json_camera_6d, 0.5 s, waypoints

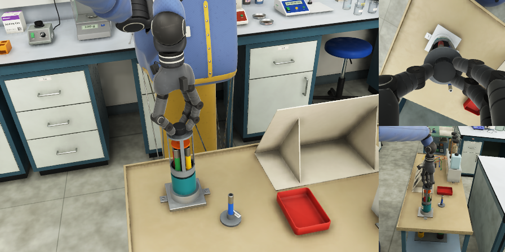R -30 -2 957, 6 83 55, 78 -38 49, 26, tips 0 -24 176, 15 25 177, -15 24 178. Camera 1584, -6 -83 -55
{"arm": {"position": [-0.030, -0.002, 0.957], "rotation": [-0.617, -0.399, 0.678, 0.784, -0.381, 0.490], "gripper": 0.026, "thumb": [0.000, -0.024, 0.176], "index": [0.015, 0.025, 0.177], "middle": [-0.015, 0.024, 0.178]}}

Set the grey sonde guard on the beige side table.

{"arm": {"position": [-0.029, -0.004, 0.958], "rotation": [-0.995, 0.095, -0.036, -0.082, -0.541, 0.837], "gripper": 0.011, "thumb": [0.000, 0.005, 0.162], "index": [0.015, 0.004, 0.170], "middle": [-0.015, 0.002, 0.169]}}
